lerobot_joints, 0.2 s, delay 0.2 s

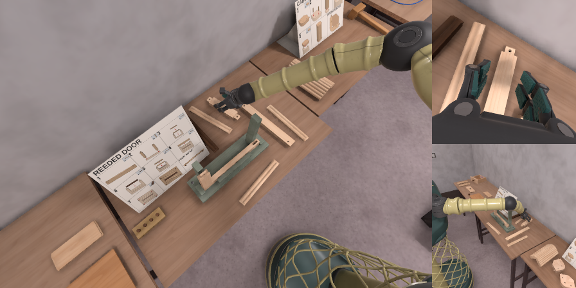R joints 93 51 45 75 61 25 64, 915 -559 66, 56 -13 -81, -17 -98 4, 63. Torso joints 776. Base. Camera 654 -15 952, 20 -34 -92, -90 -44 -3
{"j1.pos": 93.1, "j2.pos": 51.0, "j3.pos": 45.1, "j4.pos": 75.4, "j5.pos": 60.8, "j6.pos": 25.2, "j7.pos": 63.9, "grip.pos": 56, "t1.pos": 775.6, "forward.pos": 0.0, "left.pos": 0.0, "turn_left.pos": 0.0}

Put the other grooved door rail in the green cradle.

{"j1.pos": 91.4, "j2.pos": 51.7, "j3.pos": 46.4, "j4.pos": 74.6, "j5.pos": 58.9, "j6.pos": 22.7, "j7.pos": 66.7, "grip.pos": 56, "t1.pos": 775.5, "forward.pos": 0.0, "left.pos": 0.0, "turn_left.pos": 0.0}
